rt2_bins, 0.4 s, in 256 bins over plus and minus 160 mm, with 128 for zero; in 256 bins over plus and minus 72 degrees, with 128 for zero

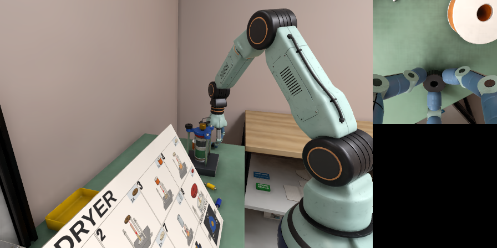R 308 -368 21, 0 0 -100, 42 -91 0, 22, tips 0 -20 146, 16 10 145, -17 9 146. Base. Camera 203 543 448, 24 -91 -35, -96 -27 3

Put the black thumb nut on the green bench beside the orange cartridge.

0 128 128 124 128 128 128 242 128 128 128 129 128 129 128 129 128 128 128 128
